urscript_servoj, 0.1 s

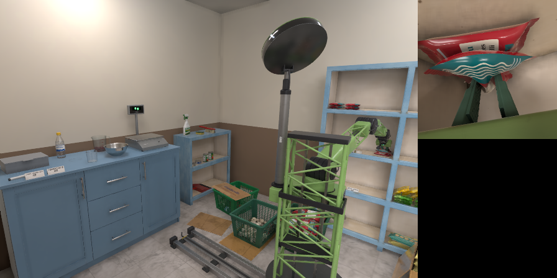R joints 14 69 41 0 26 0, 1299 -314 35, 67 -17 -72, 24 97 0, 26. Torso joints 597. Base. Camera -1349 -240 561, 79 58 -20, 60 -80 1
servoj([0.2484, 1.2060, 0.7075, -0.0013, 0.4590, -0.0046])
rq_move(191)
set_torso([0.597])
set_base([0.000, 0.000, 0.0000])

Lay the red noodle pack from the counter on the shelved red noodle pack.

servoj([0.2497, 1.1862, 0.7237, 0.0117, 0.4568, -0.0127])
set_base([0.000, 0.000, 0.0002])
